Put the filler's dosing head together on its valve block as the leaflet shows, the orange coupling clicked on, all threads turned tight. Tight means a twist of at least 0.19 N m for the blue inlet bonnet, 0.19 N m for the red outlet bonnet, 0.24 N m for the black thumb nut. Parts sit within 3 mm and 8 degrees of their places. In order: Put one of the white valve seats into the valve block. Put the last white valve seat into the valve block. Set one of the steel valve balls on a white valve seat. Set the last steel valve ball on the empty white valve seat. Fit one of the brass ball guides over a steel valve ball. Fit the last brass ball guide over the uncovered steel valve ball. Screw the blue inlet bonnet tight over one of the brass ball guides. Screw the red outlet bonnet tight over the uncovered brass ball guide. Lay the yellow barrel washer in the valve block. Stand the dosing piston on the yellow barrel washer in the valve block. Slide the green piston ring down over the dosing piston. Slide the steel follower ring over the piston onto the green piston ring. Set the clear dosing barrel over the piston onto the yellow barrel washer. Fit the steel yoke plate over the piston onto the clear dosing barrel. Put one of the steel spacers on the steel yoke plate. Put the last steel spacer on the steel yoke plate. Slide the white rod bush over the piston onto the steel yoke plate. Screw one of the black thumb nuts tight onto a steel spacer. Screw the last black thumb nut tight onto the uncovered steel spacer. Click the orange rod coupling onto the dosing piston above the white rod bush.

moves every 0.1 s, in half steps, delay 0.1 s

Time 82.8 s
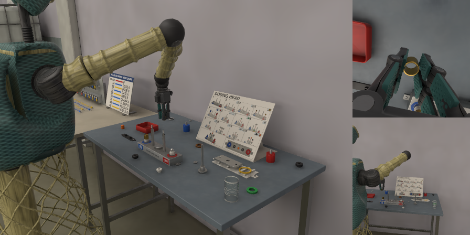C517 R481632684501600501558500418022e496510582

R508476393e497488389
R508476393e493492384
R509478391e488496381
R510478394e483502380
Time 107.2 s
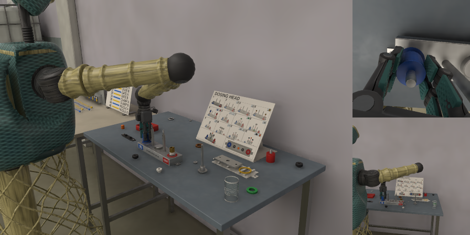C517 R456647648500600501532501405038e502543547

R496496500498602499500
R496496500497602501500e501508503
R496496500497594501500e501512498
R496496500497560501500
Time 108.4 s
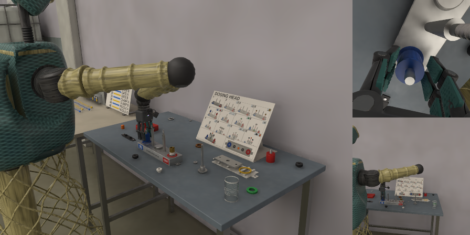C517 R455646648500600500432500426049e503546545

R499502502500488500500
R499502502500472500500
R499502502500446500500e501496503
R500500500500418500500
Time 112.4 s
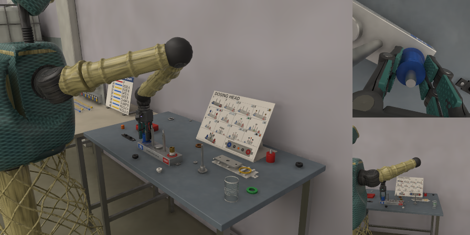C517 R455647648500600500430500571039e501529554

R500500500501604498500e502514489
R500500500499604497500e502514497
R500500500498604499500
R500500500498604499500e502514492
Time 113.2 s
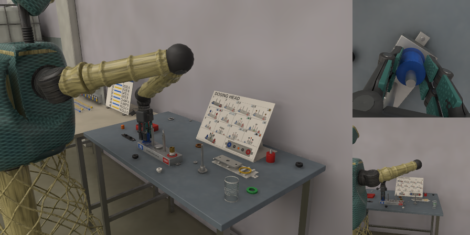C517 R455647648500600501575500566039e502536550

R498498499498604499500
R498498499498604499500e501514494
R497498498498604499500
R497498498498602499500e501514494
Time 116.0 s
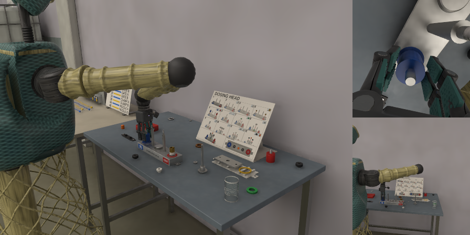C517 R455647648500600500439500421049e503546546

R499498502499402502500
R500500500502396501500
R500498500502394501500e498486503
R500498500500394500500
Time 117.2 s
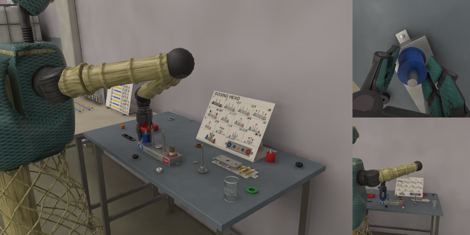C517 R455647648500600500600500509049e502537550

R499498502499394502500
R499500502499394502500e499486509
R500500500500396500500
R500500500500396500500e499488506
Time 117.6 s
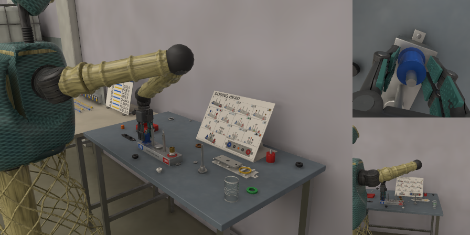C517 R455648648500600500564500577049e502534552

R499498502500396500500
R498500499499394502500e499488506
R500498500499394502500
R500498500500396500500e499488506
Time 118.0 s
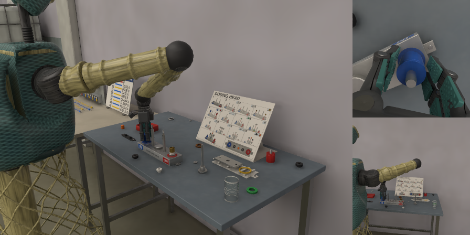C517 R455648648500600500492500600049e502531553

R499500502500396500500
R497500501499396502500e499488509
R499498502499412502500
R500498500500448500500
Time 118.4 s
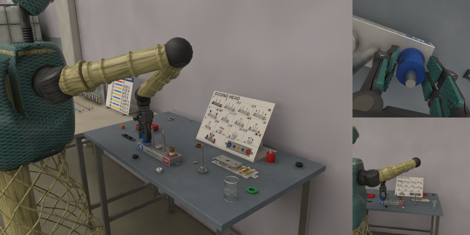C517 R455647648500600500431500572049e501529555

R500500500500480500500
hold
hold
R500500500500500500484
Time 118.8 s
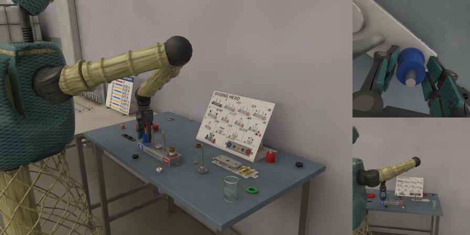C517 R455647648500600500415500553049e501527556

hold
hold
hold
R500498500500504500500
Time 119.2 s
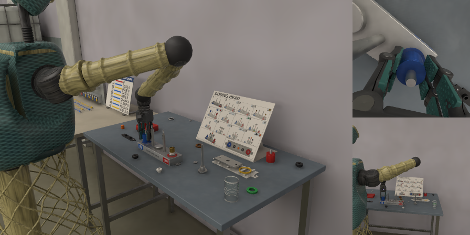C517 R455647648500600500415500553038e501527556

R500498500500538500494e501510491
R497500501501578498500
R498500499501600498500e502516489
R500498500501604498500
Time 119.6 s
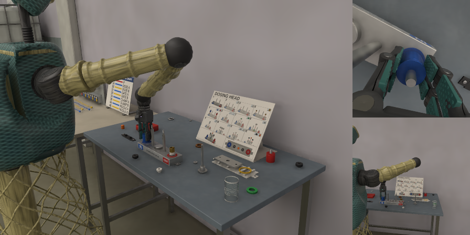C517 R455647648500600500441500581038e501530554

R498498499501604498500e501516491
R498498499499604497500e503518490
R498498499499604497500
R498498499498604499500e502512492
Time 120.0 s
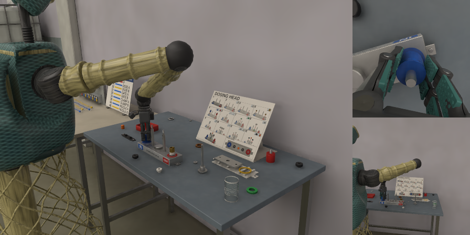C517 R455648648500600500515500599038e502533552

R498498499498604499500
R498498499499604497500e502514492
R498498499498602499500
R498498499498602499500e501510498
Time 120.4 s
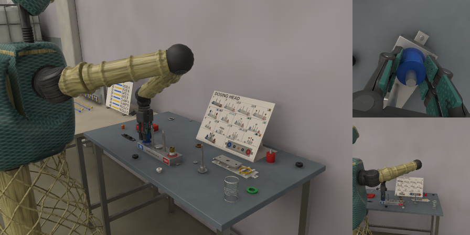C517 R455648648500600501580500560038e502536550

R498498499498604499500e501514494
R498498499498604499500
R498498499498604499500e501512498
R497498498498604499500e501514494
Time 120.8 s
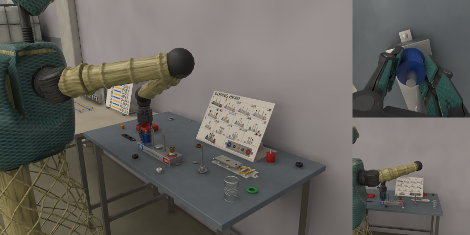C517 R456648648500600501599501488038e502539549

R497498498498604499500e500514500
R497498498497604498500e503512499
R496498500497604498500
R496498500497604498500e502512504
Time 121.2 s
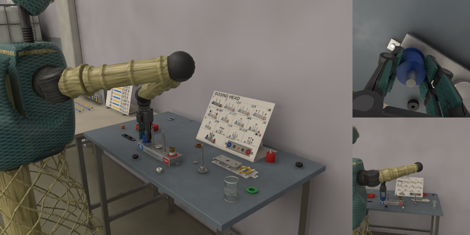C517 R456648648500600501570501428038e503542548

R496498500498602499500
R496498500498602499500e501510503
R496498500497602501500e501510503
R496498500497574501500
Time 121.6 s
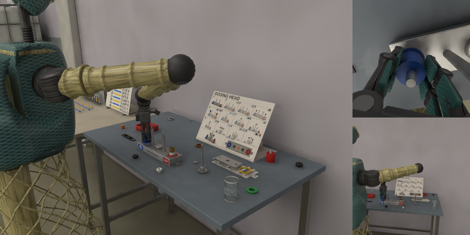C517 R456648648500600501492501400038e503545546

R497498501498540499504
R498498499500518500500e499504497
hold
hold
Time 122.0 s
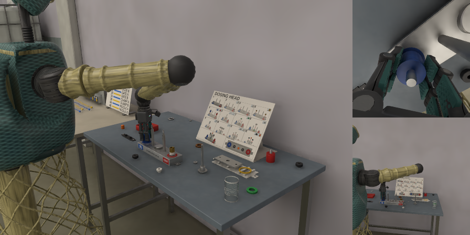C517 R456648648500600501468501405038e503545546

hold
hold
R497498501497506501510
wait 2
R498498499500504500500
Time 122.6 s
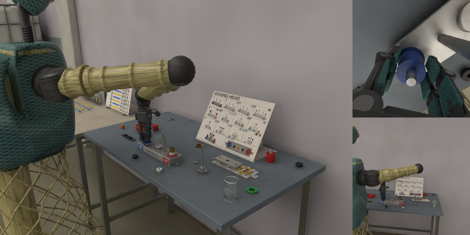C517 R455647648500600500467500406048e503545547

R500500500
R500500500
hold
hold
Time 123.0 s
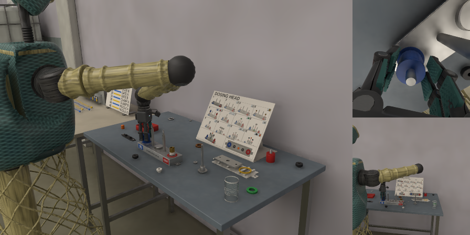C517 R455647648500600500465500406048e503545547

R499486502
R499470502
R497444501e494480482
R497422501e491470480
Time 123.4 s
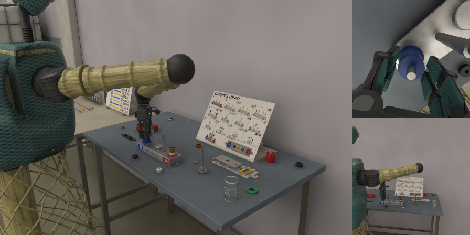C517 R455643648500600500465500406048e502543546

R500410500e488460477
R503406499500498500500e486454477
R512418496498492499500e487466471
R528434491498482499508
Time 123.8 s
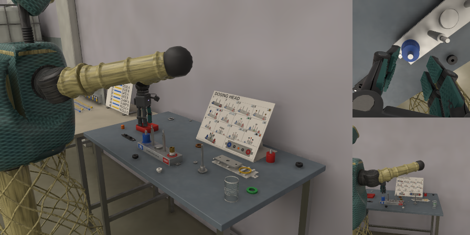C517 R456624647500600500467501406048e500536541

R553458478498468499500
R577472469499454497500
R590478463499446497500e479516431
R596478460500442496500e475520429
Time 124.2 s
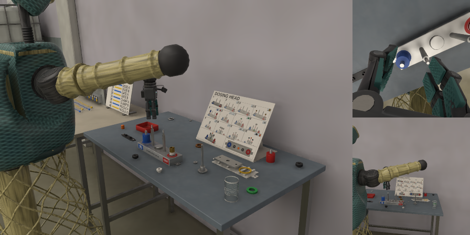C517 R469615643502600500493500400056e496533530

R601478460501438494500e473518432
R601480460501436494500e473518440
R602482459501438494500e474520442
R602484459501438494500e475522448
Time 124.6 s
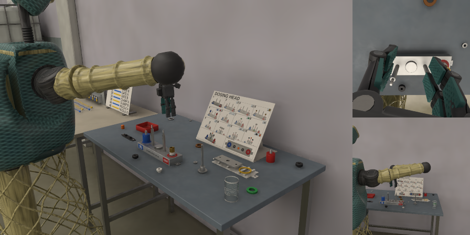C517 R491611634505600503538501408056e491537515

R601486460501438494500
R603488461503438495500
R603488461505436496500
R604488460506436494500
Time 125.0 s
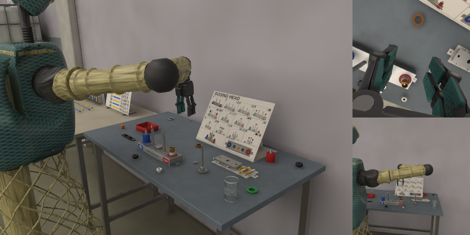C517 R516607625505600509579501439056e485542503

R602490459506438494500
R601490460505438496500e494514487
R601490460505436496500
R601490460504436498500
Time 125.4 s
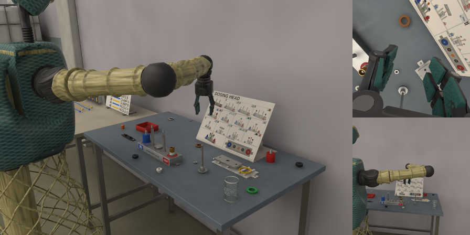C517 R539605616502599515598501482056e484545500

R601488460505438499500
R601488460505438499500
R601488460505438499500
R603488461505436499500e525498543
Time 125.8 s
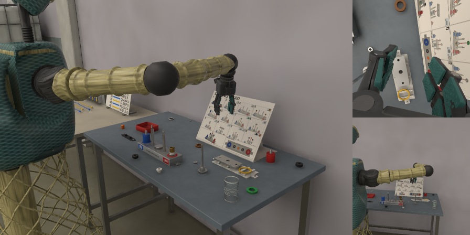C517 R561603607494598518596501528056e487543505

R603492461505436499500
R601496460504436500500
R601496460504438500500
R600498462503438499500
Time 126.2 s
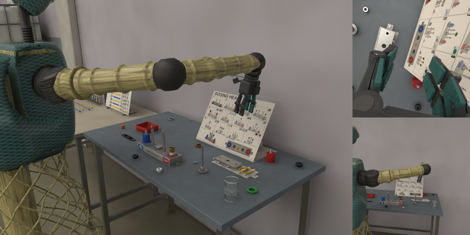C517 R583602598484597517572500569056e494542520

R592498467502442501500
R580500471500448500500e541512614
R563510480500458500500e532524606
R546524486498468499500
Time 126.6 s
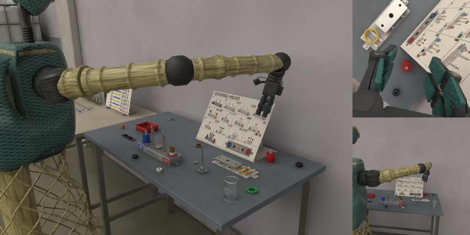C517 R601603591477596512544499590056e500543537

R525542494498480499500
R509560501
R501570503
R499572502
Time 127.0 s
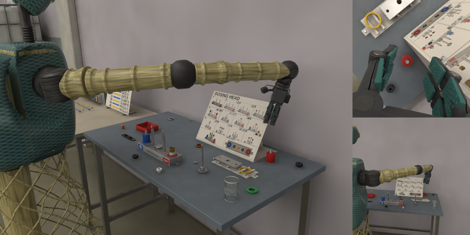C517 R606613590475596509533499594056e504549551

R500574500498500499500
R501574498
R501570498
R500566500
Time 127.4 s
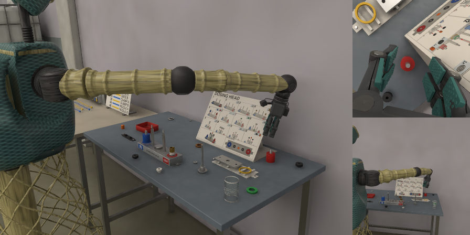C517 R606631590475596509533500594055e505558555

R498550503
R497530505
R498510503
R497500501
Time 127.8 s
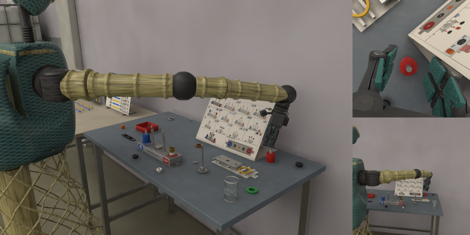C517 R606639590475596509533500594056e505562556

hold
hold
hold
hold
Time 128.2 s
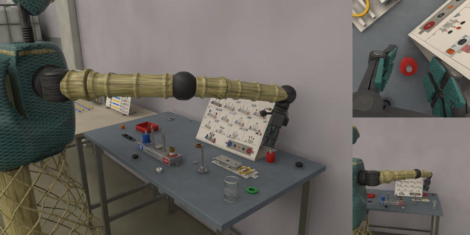C517 R606639590475596509533500594056e505561556

R497498501
R496498500e496506491
hold
hold
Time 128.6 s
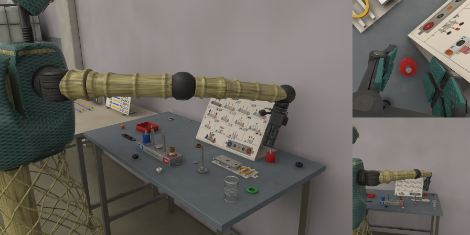C517 R605639590475597509533500594056e505562555

hold
hold
R497502505
R496512507
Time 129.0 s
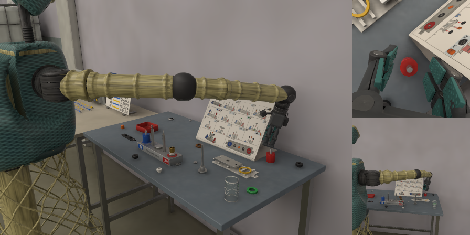C517 R606639590475596509533500594056e505562555

R498526508
R499536506
R498542503
R498542499
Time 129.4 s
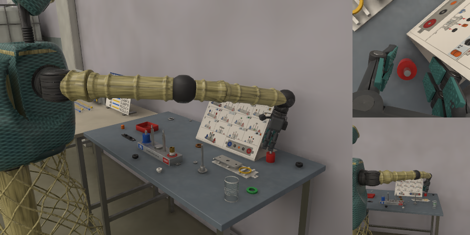C517 R605646591475596509533500594056e505566558

R498542499
R500540500
R500530500
R499518502
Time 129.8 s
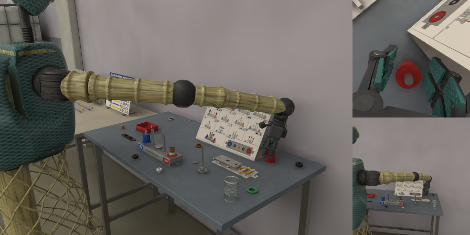C517 R606655591475596509533500594056e505572562

R498506503
hold
hold
R498498499500500500478
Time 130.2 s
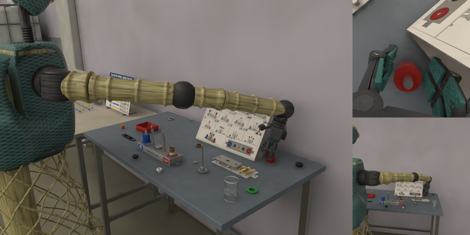C517 R606656591475596509533500594056e505573563

hold
hold
hold
hold
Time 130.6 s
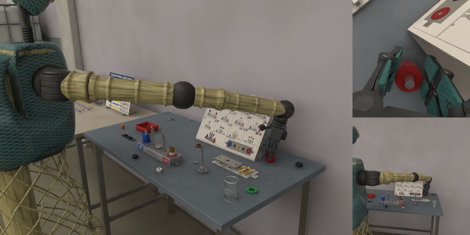C517 R606656591475596509533500594039e505573563

hold
R499498502501500498494
hold
hold
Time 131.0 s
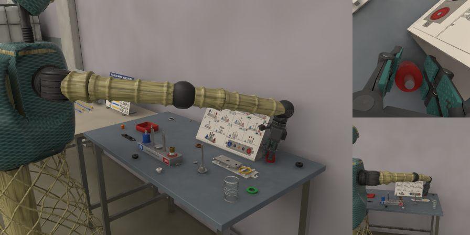C517 R606656591476597509533499594039e505572562

R497484501
R497468501
R498438499
R498414499
